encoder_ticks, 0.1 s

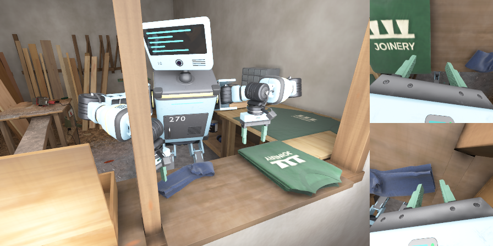R joints 131 34 -105 91 -77 79 -168, 549 -166 52, -5 7 -100, 67 -74 -9, 41. L joints 137 54 -95 118 102 -95 64, 446 247 139, 1 4 -100, -1 -100 -4, 74. Torso joints 356. Base. Camera 1113 -136 477, -93 12 -34, 14 99 -3
3534,2433,856,3080,1173,2951,138,41,3611,2658,972,3391,3204,966,2772,74,356,0,0,2048

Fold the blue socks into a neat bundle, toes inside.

3534,2433,856,3080,1173,2951,137,41,3610,2727,985,3379,3207,944,2696,78,356,0,0,2048
